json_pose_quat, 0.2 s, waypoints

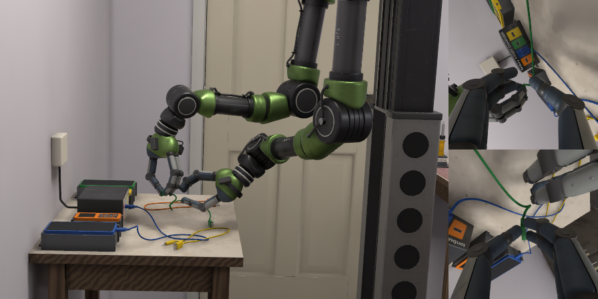R 480 -34 926, -9 34 -93, -85 46 25, 2, tips 0 -10 144, 12 9 146, -12 9 147. L 425 -64 909, 95 -18 -27, -13 55 -82, 17, tips 0 17 145, 12 -17 147, -12 -16 147. Base. Camera 393 1727 1347, -4 -98 -17, -100 3 3
{"right": {"position": [0.480, -0.034, 0.926], "rotation": [0.048, -0.492, 0.852, 0.175], "gripper": 0.002, "thumb": [0.000, -0.010, 0.144], "index": [0.012, 0.009, 0.146], "middle": [-0.012, 0.009, 0.147]}, "left": {"position": [0.425, -0.064, 0.909], "rotation": [0.496, -0.325, 0.729, -0.342], "gripper": 0.017, "thumb": [0.000, 0.017, 0.145], "index": [0.012, -0.017, 0.147], "middle": [-0.012, -0.016, 0.147]}, "base": [0.000, 0.000, 0.000]}

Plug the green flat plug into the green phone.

{"right": {"gripper": 0.000, "thumb": [0.000, -0.003, 0.142], "index": [0.012, 0.002, 0.143], "middle": [-0.012, 0.002, 0.144]}, "left": {"position": [0.431, -0.067, 0.903], "rotation": [0.520, -0.416, 0.689, -0.285], "thumb": [0.000, 0.018, 0.146]}, "base": [0.000, -0.001, 0.000]}
